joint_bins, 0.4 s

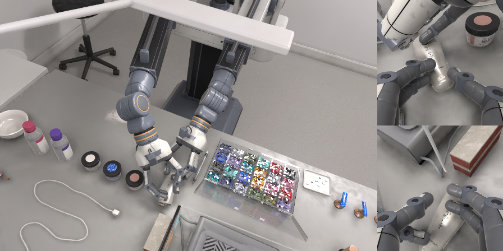R joints -15 84 263 39 -53 52, 801 156 47, 39 62 -68, 67 -70 -25, 15, tips 0 -17 145, 12 17 147, -12 14 145. L joints 0 75 79 24 -19 48, 736 138 26, 83 -13 -54, -28 -94 -20, 17, tips 0 18 145, 12 -13 146, -12 -19 147. Torso joints 536. Camera 1115 270 730, -62 -17 -77, -38 92 10

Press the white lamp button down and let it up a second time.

128 131 127 126 126 131 35 128 128 128 128 128 128 128 129 129 128 128 128 128 128 128 5 128 128 128 128 128 128 128 128 128 128
